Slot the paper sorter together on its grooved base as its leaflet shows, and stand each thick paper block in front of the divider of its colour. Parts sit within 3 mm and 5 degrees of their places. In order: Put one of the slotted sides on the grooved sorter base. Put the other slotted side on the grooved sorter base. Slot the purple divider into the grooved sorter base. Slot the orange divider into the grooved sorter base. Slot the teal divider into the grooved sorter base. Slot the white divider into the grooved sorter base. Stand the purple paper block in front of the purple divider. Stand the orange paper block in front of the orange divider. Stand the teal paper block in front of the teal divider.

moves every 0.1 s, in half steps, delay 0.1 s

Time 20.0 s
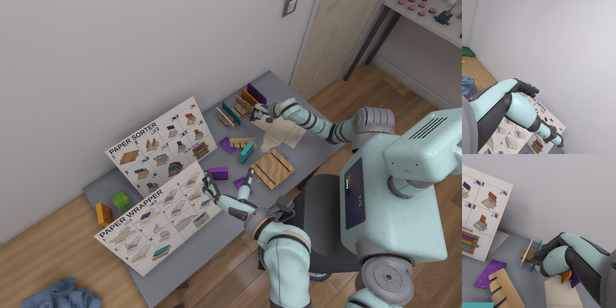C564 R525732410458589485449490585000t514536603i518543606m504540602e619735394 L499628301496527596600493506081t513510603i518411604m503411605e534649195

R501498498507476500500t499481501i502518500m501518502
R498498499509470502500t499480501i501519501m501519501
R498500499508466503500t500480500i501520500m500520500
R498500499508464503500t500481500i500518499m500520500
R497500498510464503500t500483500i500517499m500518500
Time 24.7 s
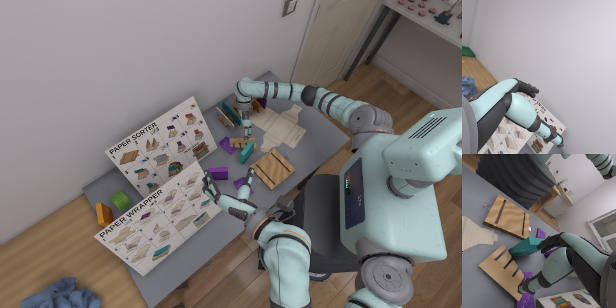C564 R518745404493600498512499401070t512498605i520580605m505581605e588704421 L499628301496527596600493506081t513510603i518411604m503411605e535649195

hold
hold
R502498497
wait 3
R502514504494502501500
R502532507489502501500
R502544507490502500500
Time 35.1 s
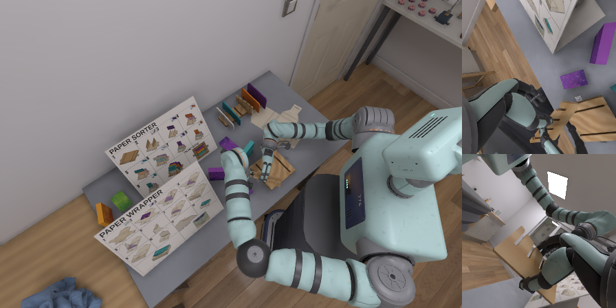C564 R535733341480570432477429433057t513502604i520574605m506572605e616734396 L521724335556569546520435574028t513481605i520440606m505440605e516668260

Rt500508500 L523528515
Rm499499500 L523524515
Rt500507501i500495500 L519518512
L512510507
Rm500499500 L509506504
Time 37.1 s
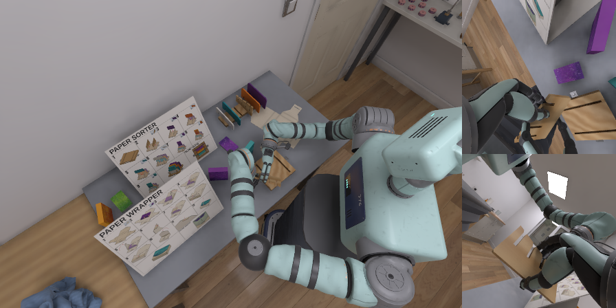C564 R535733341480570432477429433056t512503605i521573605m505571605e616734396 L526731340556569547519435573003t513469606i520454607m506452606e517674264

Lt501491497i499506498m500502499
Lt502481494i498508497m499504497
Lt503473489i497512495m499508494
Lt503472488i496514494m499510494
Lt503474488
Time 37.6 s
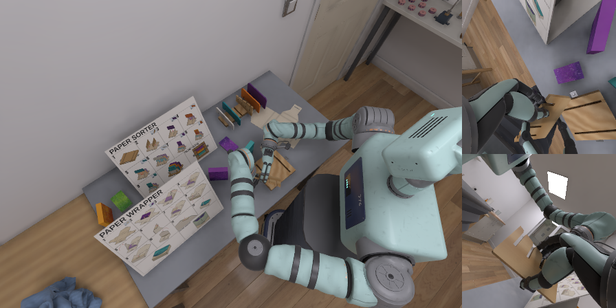C564 R535733341480570432477429433056t512503605i521573605m505571605e616734396 L527731340556569547519435573000t513467605i521455606m505453605e517674264

hold
hold
Lt504474488i496511496
hold
hold
Li496512495
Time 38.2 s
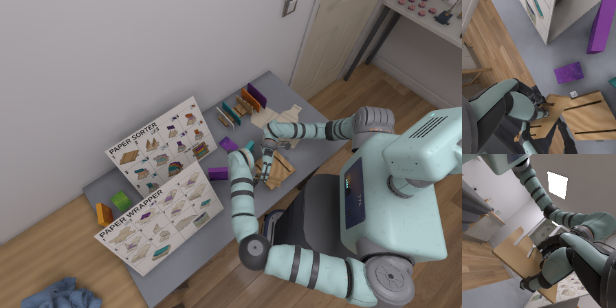C564 R535733341480570432477429433056t512503605i521573605m505571605e616734396 L526731340556569547519435573000t513467605i522455606m506453605e517674264

hold
hold
hold
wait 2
R503496500t500510500i499494500m500496500
R503494500t499500500i500499500m500499500
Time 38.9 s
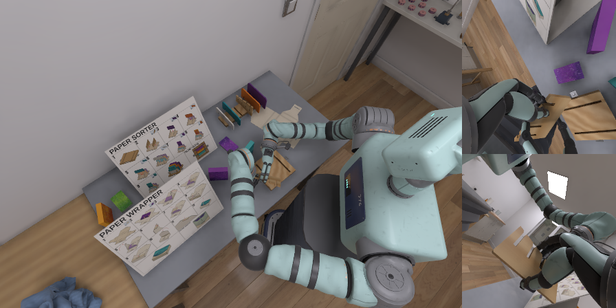C564 R535733341480570432477429433056t512503605i520574605m505571605e616734396 L527731340556569547519435573000t513467605i522455606m506453605e517674264

Rt500499500i500501500m500501500
R502496497t500499500i500502500m500502500
Rt501499500i500503500m500503500
R501496498t500498500i500503500m500503500
R502496501t501492500i500507500m500510500
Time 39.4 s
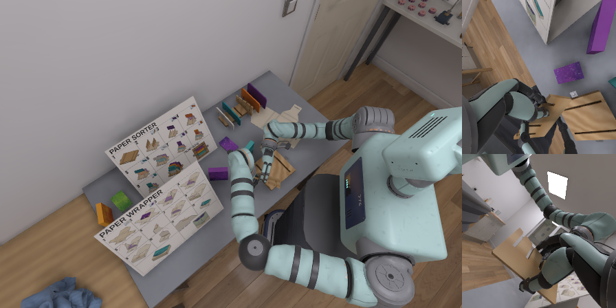C564 R535733341480570432477429433062t512500605i520577605m505574605e616734396 L526731340556569547519435573000t513467605i522455606m506453605e517674264

R503494502
R504490505t501496500i500505500
R506484509t500501500
R508476516
R509470524t500501500
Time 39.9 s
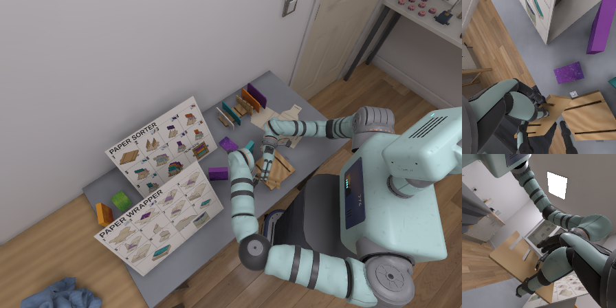C564 R536730344480570432477429433075t513495605i521584606m505583605e617733399 L526731340556569547519435573000t513467605i522455606m506453605e517674264

R509470524
R507470523e502492517
R507476518
R504484511
R503490502
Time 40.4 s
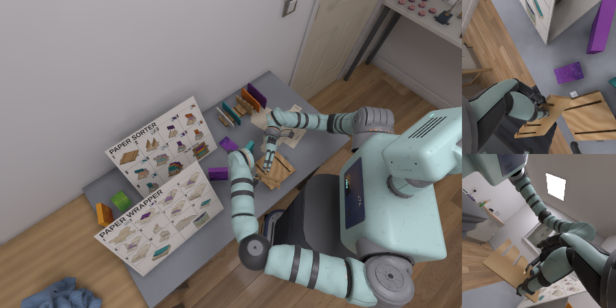C564 R538724350480570432477429433075t513495605i521584606m505583605e618730404 L526731340556569547519435573000t513467605i522455606m506453605e517674264

hold
hold
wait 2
R501496508501508498500t500505500i499495500m501495500 L504498498500494497500
R500496520502516497500t500511500i499489500m501489500 L506500499498488496500
R500494533502522494500t500511500i500489500m500488500 L507504500496480492500
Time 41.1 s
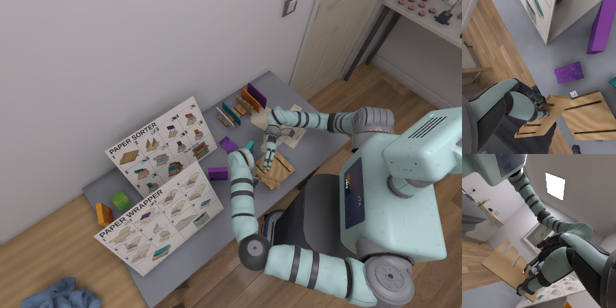C564 R537723352478571433474430434070t513498605i520581606m505581605e620729404 L527731340555568548516435574000t513467605i522455606m506453605e517675264

R499492544502528491500t500510500i500490500m500488500 L512506501494474488500
R496492548503532492500t500510500i500490500m500488500 L513508503494470488500
R495492549504536491500t500510500i500489500m500488500 L513508503493468490500
R495492549503536490500t500510500i500490500m500495500 L513508503493468487500
R495492549504534491500t500508500m500495500 L513508503493466487500
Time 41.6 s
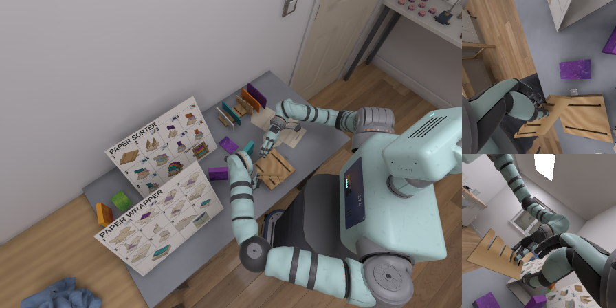C564 R536722366466575443450434444036t513514605i520564606m505562605e631727406 L529734341548566558489440579000t513467605i522455606m506453605e518681263

R495492549504534491500t500504500e528494499 L513508503493466487500e508536493
R495492549504536491500t500501499i500498499m500498499 L512508504494468488500
R495492549504534491500t500501500m500499500 L512508504494468488500
R495492549504534491500t500501500 L513508503493466487500
R496492548503534490500 L513508503493466487500
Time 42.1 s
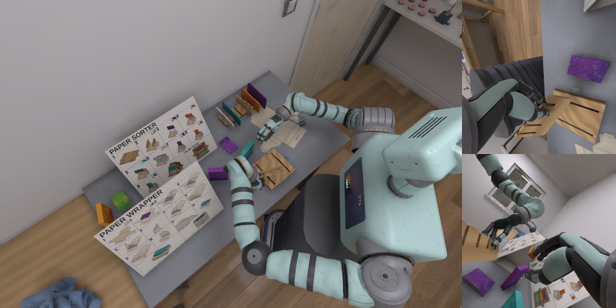C564 R534721381457580459428442462027t513519605i520558605m505559605e637724407 L532737343536566566457449574000t513467605i522455606m506453605e521690261

R495492549503536490500 L512508504494468488500
R494492548504536491500 L514508505494468488500
R495492549504534491500e504500498 L515508504493468487500
R495492549504534491500 L513506503493468487500
R494490548504534491500 L512508504494466488500
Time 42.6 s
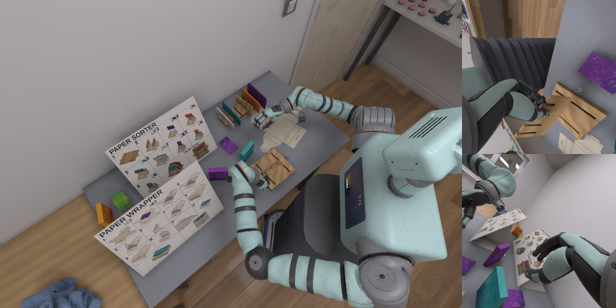C564 R533720396454585476414450487026t513520605i520558605m505559605e640722408 L535740345522568570429461559000t513467605i522455606m506453605e524698258

R494492548504534491500 L514508505494466488500
R494492548504536491500 L514506505493468487500
R494490548504536491500 L514506505493468487500
R492490550504536491500e473508502 L515508504494468488500e522538491
R494492551504534491500e470508503 L512508504494468488500
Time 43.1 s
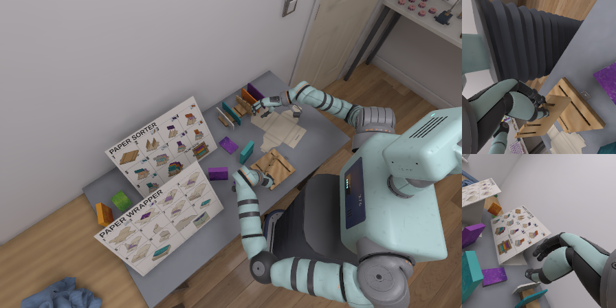C564 R531718411457590494410459515026t513520605i520558605m505559605e635722409 L538743347508571570410475536000t513467605i522455606m506453605e528707255

R494492548504534491500 L512508504493466487500
R494492548504536491500 L514508505493466487500
R494492548504536491500 L514506505494468488500
R493494545503536492500 L514506505494468488500
R492498540501536496500 L514508505494468488500
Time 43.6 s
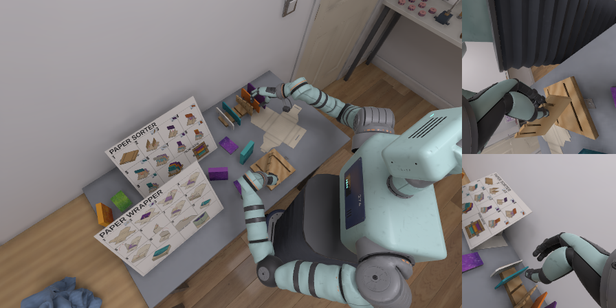C564 R530717426466593509417465544026t513520605i520558605m505559605e626723411 L540746348495576565401488507000t513467605i522455606m506453605e534715253

R494500534500536497500 L512508507494466488500
R494502531498536499500 L512506507493466487500
R494504528499534502500 L514506505493468487500
R493506525498534503500 L514506505494468488500
R496508522498536503500 L511508506494466488500
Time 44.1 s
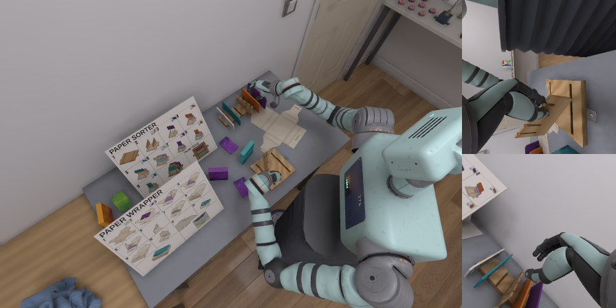C564 R528719436471594518436467570026t513520605i520558605m505559605e616727408 L543749350485582556403499476000t513467605i522455606m506453605e541722253

R495508519496536505500 L511508506493466487500e517512498
R494508518497536508500 L514506505493468487500e502502494
R495510519497536508500 L512508507494468488500e496498495
R497510518497534508500 L511510506494468488500e498500496
R493510515497534508500 L509510504494470488500e501500498
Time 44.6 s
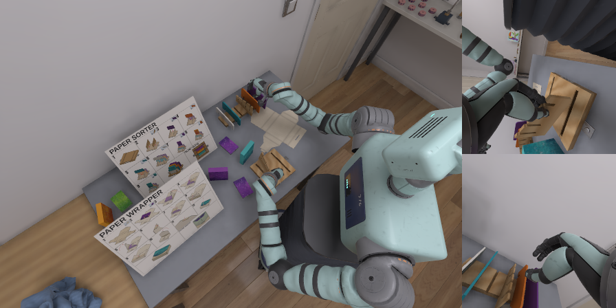C564 R526722442473593524466468588026t513520605i520558605m505559605e607731401 L546752352479588544416507446000t513467605i522455606m506453605e543724251

R495512514497534508500 L509512504494478491500e503502500
R497510513496534509500 L508510503496484495500e504504501
R497512513496534509500 L506510499498488496500e501502498
R496512512496536509500 L504510498e498498499
R494512511497534510500 L503508500500498500500e496496499
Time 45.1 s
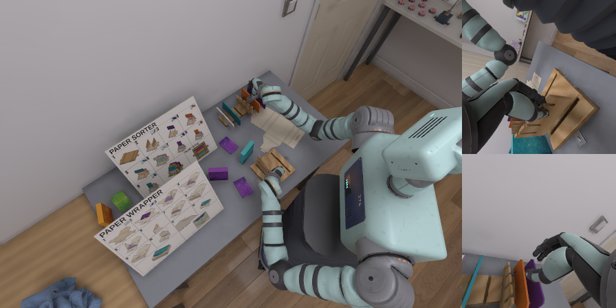C564 R525727447474592528499470596026t513520605i520558605m505559605e597733394 L547756353478591536428510432000t513467605i522455606m506453605e543724251

R494512511497534510500 L501504498500498500500e493494500
R496512512494534511500
R496512512494534511500 L502498497
R496512512497534510500
R496512512497534510500
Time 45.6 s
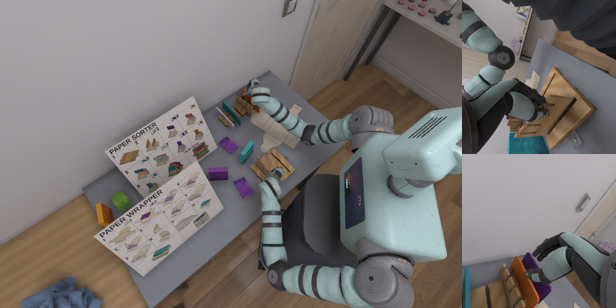C564 R523731451474591533533476591026t513520605i520558605m505559605e586732388 L547758353478591536428510431000t513467605i522455606m506453605e542724251

R496514512494534511500
R496516512494534511500
R494518511496534509500
R494520511497534510500e465480496
R497528510497534510500e470482500
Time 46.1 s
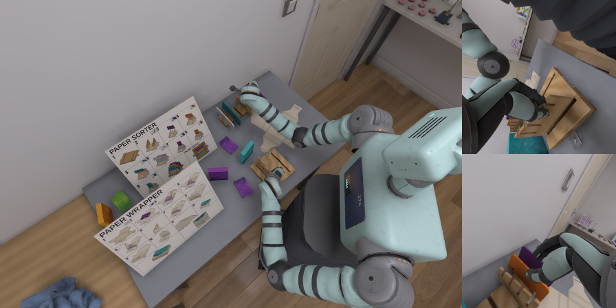C564 R522737455477590537563485576026t513520605i520558605m505559605e576727384 L547758353478591536428510431000t513467605i522455606m506453605e542724251

R497534510496530509500
R498536506497522508500
R499534502499512504500
R501528498499506502500
R502518497
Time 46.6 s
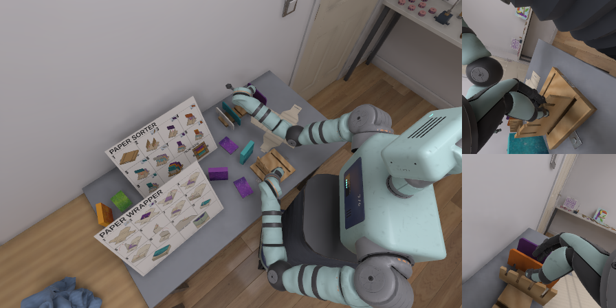C564 R521747458479590539579491561026t513520605i520558605m505559605e571725384 L547758353478591536428510431000t513467605i522455606m506453605e542724251

R501508498
R501504498
hold
hold
hold
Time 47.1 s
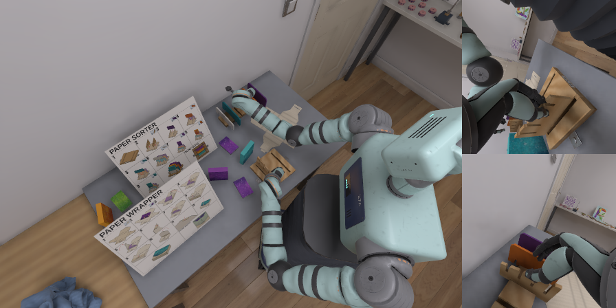C564 R520750458479590539579492561026t513520605i520558605m505559605e572725384 L547758353478591536428510431000t513467605i522455606m506453605e542724251

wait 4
L501498498497500498500
L500498500495500494500
L499498502495500494500
L500502500497500498500
L501506498
L501504498
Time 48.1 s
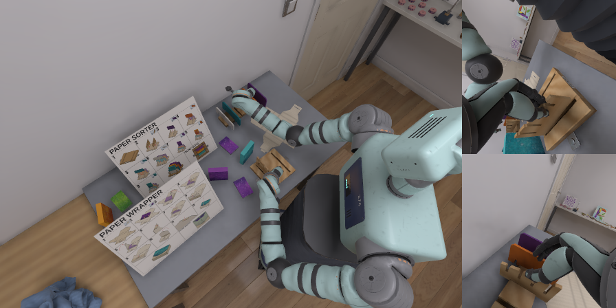C564 R520750458479590539579492561026t513520605i520558605m505559605e572725384 L547759354482593532429510431000t513467605i522455606m506453605e542723253

L501502498
L501502498502500501500
L501504498503500502500
L502506497505500504500
L504508495505500504500
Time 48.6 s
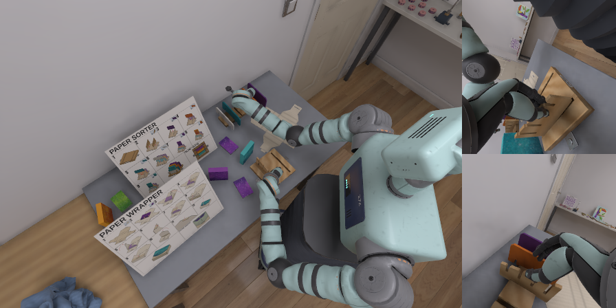C564 R520750458479590539579492561026t513520605i520558605m505559605e572725384 L547760354480592534428510431000t513467605i522455606m506453605e543724252

L504508495505500504500
L504506495
hold
hold
L501498498t504479491i497509496m499508495
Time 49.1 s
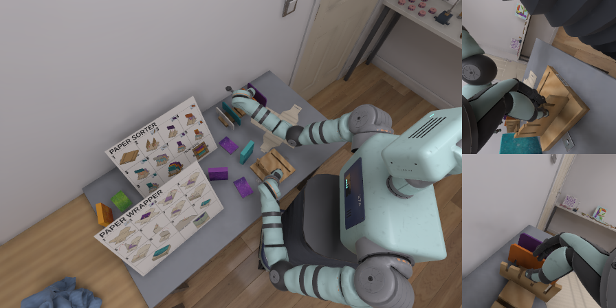C564 R521750458479590539579492561026t513520605i520558605m505559605e572725384 L547762353479591536428511431001t513467605i523455606m506452605e544725251

L501500498t501492498i499504499m500503499
L501498498t500501500i500499500m500499500
Lt500501500i499499500m500499500
L501496498t500502500i500498500m500498500
Lt500502500i500498500m500498500
L501494498t500505499i500494499m500495500
L502488497t500509499i499489500m500490500
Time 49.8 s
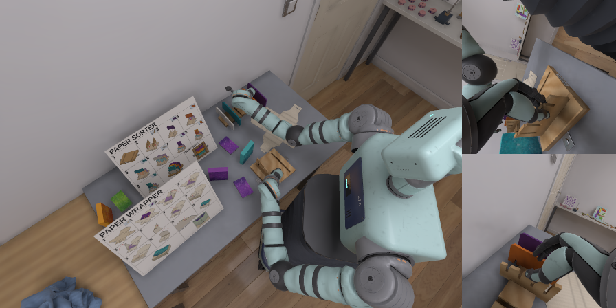C564 R520750458479590539579492561026t513520605i520558605m505559605e572725384 L547762353479591536428511431008t512471605i522452606m506449605e544725251

L502472497t501510499i500489499m500490500
L501454496i498493500m500494500
L496434479t500504500m500499500
L490424457t500501500
L482436425
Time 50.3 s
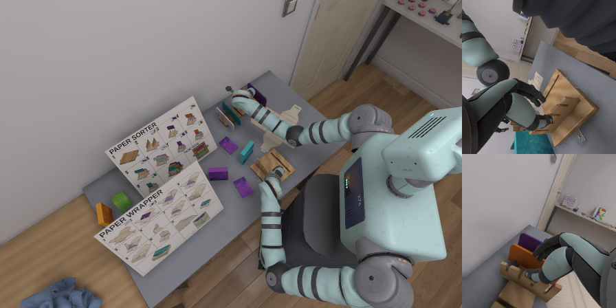C564 R520750458479590539579492561026t513520605i520558605m505559605e572725384 L546749349479591536428510431027t513480605i520441606m506441605e539721247

L473456397
L472468383
L470472381
L470474381
L470474381
